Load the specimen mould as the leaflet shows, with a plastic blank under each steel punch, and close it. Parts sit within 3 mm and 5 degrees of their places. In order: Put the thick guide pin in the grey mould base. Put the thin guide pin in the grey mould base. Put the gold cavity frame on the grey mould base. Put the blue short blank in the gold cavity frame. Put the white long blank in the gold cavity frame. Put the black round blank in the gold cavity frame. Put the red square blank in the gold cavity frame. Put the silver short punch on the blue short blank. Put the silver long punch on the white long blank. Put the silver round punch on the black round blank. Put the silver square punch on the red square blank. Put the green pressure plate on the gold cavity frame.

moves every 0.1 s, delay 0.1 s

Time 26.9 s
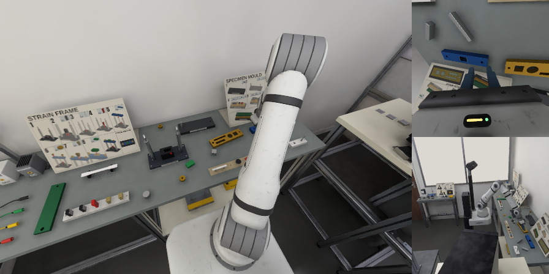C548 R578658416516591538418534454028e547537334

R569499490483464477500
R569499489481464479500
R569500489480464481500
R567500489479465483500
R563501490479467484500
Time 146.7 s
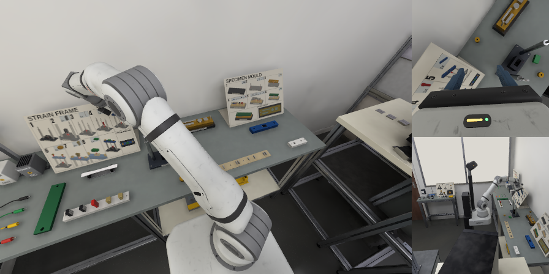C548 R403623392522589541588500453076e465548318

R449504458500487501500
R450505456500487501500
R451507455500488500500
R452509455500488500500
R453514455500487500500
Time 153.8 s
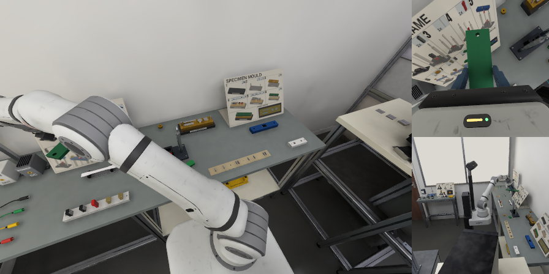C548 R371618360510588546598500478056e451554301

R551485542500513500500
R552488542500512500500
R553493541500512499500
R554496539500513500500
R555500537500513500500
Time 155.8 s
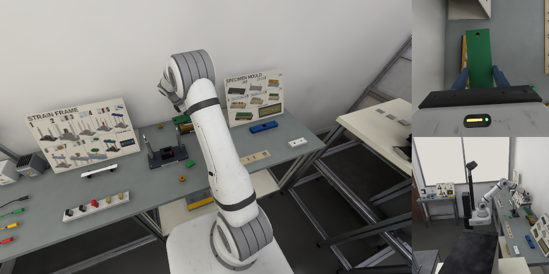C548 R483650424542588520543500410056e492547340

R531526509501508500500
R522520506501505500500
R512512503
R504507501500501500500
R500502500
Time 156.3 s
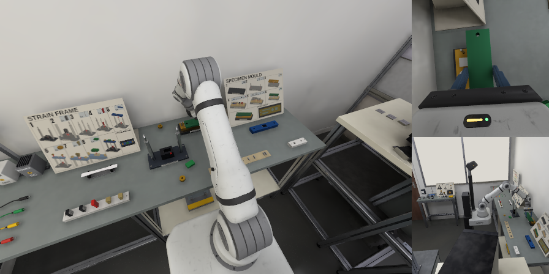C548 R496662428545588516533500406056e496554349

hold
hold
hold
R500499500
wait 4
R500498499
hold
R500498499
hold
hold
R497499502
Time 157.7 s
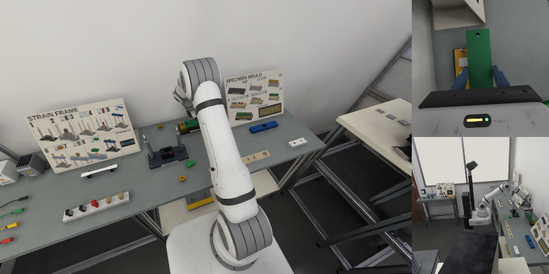C548 R496662428545588516533500406056e496555349

R493499506
R488499512
R485500515
R483500516
R484500515500499501500
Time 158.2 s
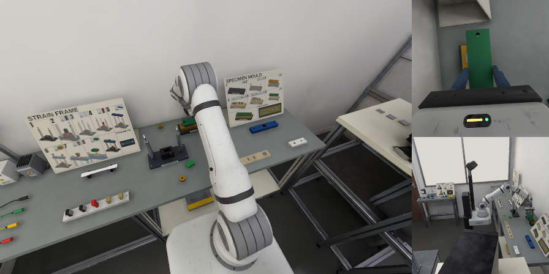C548 R491663433545588515533500405056e494559352

R488500512
R493502508
R496503503
R498504500
R500504500
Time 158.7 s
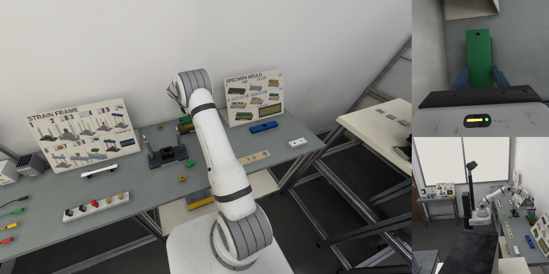C548 R486664437544589516533500406056e491565355

R501505500
R500506500
R500508499
R500507499
R500505499
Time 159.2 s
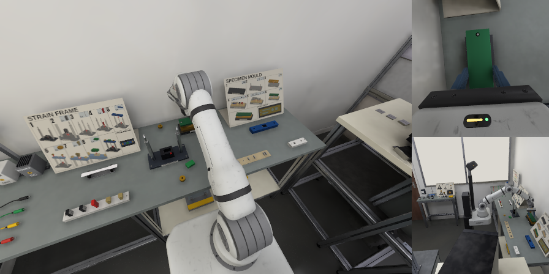C548 R486668437544589516533500406056e491567356

R500501500
hold
hold
R500500500500500500520
hold
hold
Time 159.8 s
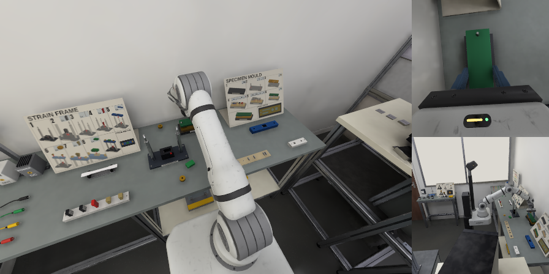C548 R486669438544589516533500406056e491568356

hold
hold
hold
R500498499
R500496499
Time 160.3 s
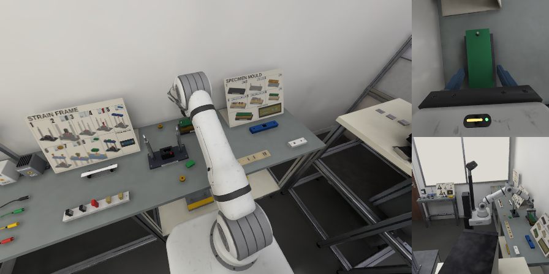C548 R486670438544589516533500406076e491568356

R501490498
R501484497
R503477491
R505471482
R507467472
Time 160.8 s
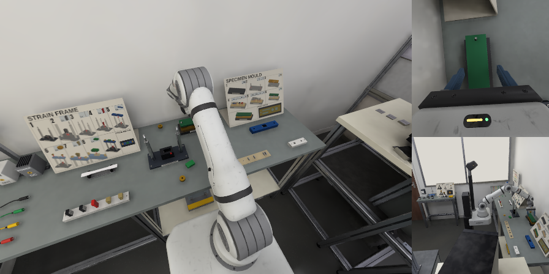C548 R487662435544589516533500406076e492563354

R509465463
R510466457
R511467454
R511471456
R510476462
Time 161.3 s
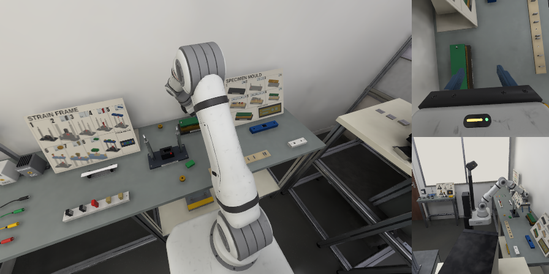C548 R492645415544589516534501406076e497542338

R507483471
R504489481
R502494490
R501497496
hold
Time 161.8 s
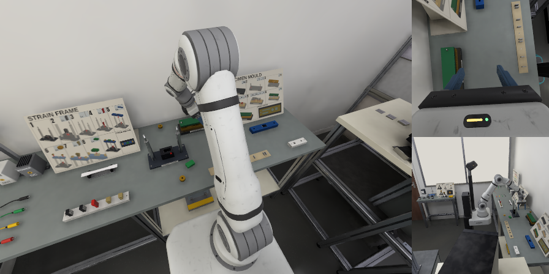C548 R495638404544589516534500406076e501533326

hold
hold
hold
hold
hold
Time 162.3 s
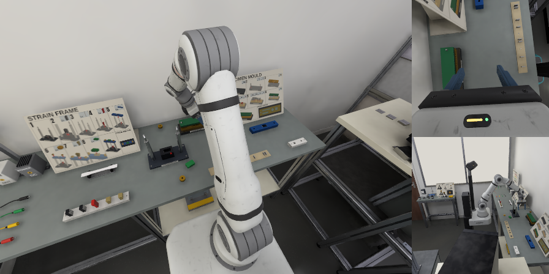C548 R495638404544589516533500406076e501533326

hold
hold
hold
hold
hold
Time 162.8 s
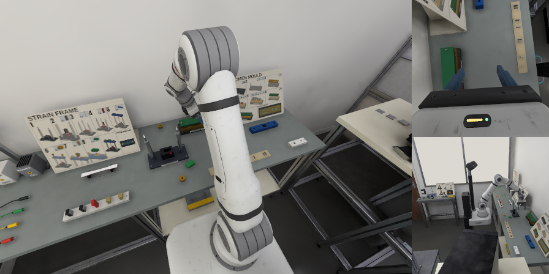C548 R495638404544589516533500406076e501533326

done
